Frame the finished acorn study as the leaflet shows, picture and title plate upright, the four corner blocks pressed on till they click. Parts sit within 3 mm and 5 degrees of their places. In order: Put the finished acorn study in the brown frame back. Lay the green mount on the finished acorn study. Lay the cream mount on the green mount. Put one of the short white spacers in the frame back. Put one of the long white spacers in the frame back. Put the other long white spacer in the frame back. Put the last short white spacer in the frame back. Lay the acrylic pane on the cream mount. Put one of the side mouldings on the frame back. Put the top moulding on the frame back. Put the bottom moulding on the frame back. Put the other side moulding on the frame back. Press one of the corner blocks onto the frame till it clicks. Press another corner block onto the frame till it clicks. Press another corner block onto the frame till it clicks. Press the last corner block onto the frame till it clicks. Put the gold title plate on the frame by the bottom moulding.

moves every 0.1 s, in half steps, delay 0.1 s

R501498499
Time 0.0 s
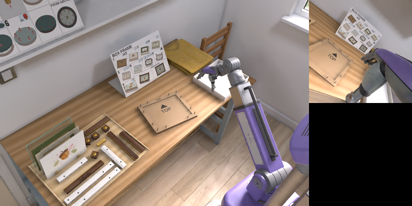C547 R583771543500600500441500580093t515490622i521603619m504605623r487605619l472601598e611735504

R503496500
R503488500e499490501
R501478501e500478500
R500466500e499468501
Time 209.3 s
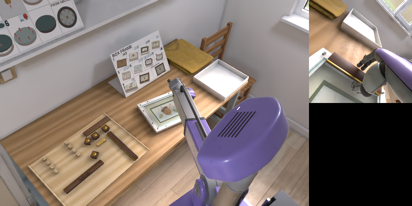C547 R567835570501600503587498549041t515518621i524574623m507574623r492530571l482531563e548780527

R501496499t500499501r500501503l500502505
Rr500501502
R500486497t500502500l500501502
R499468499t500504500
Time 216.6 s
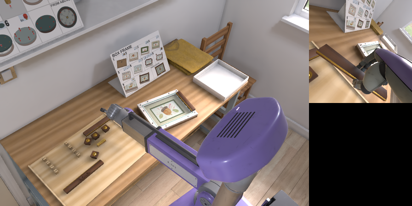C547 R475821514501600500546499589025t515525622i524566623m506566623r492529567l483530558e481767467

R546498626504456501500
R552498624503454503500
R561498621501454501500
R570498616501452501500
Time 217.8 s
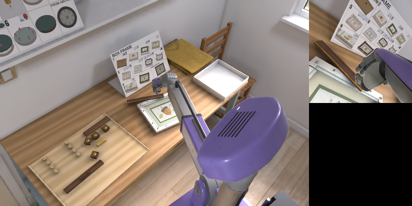C547 R520823574499600502454498589004t516539619i523558621m506559621r492529564l483531557e539769525

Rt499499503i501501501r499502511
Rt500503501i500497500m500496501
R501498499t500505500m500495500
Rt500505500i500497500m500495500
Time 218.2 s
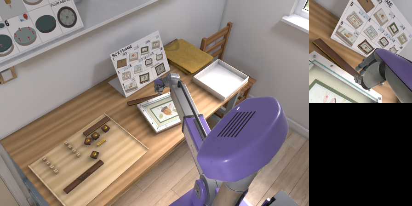C547 R521824575499600501452498588006t515537622i524560622m506558623r491531578l482532570e543770527

Rt500501500i500499500m500499500
R486496498t500493500i500503501m500507500
R466494496500502500500t500489500i500507501m500511500
R436494494500506500500t500487500i500510501m500513500
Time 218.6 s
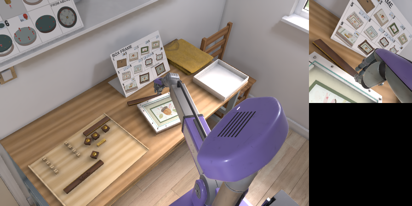C547 R519824575499600501452499588007t515537622i524560622m506558623r491531578l482532570e542770528

R412492491500508500500t500488500i500511500m500512500
R387490485501508501500t500491500i500509500m500509500
R376488480501510501500
R377496473501510501500t500497500
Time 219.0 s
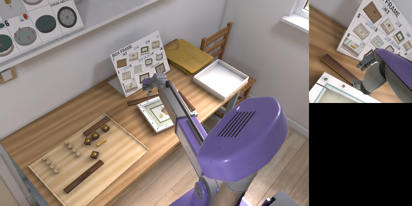C547 R497822572499600502458498591035t515523622i524573623m506573623r491531578l482532570e521769524

R389506471500508500500
R424526477500506500500
R461544487
R490552496
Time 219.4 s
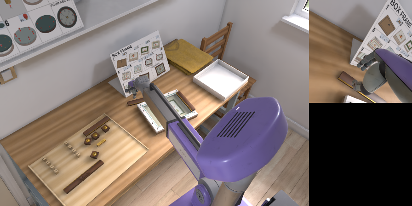C547 R481826568500600502462498592037t515522622i524574623m506573623r491531578l482532570e506771521

R500546497
R501528499
hold
R501500499
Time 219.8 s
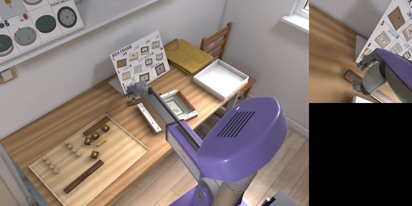C547 R480834568499600502462498592037t515522622i524574623m506573623r491531578l482532570e505779520

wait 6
R503510497
R503522497
R503530500
R503528500
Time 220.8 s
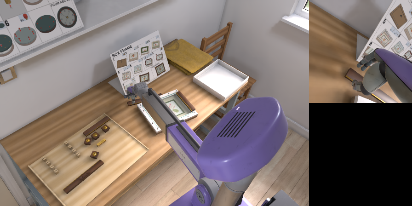C547 R480837568499600502462498592037t515522622i524574623m506573623r491531578l482532570e505782520

R501526499
R501520499
R501510499
hold
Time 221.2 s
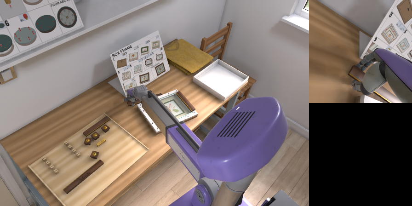C547 R480842568499600502462498592037t515522622i524574623m506573623r491531578l482532570e505787521

hold
hold
Rt500504500i500495500m500496500
Rt500505500i500493500m500494500
Ri500493500
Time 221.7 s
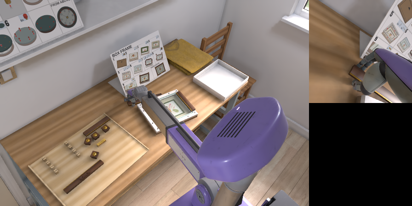C547 R480843568499600501462498592034t515523622i524571623m506571623r491531578l482532570e505787521

Rt500505500i500493500m500494500
Rt500500499i500496500m500494500
Rt500502499m500499499
Rt500507498i499496499m500498498r500500498l501500500
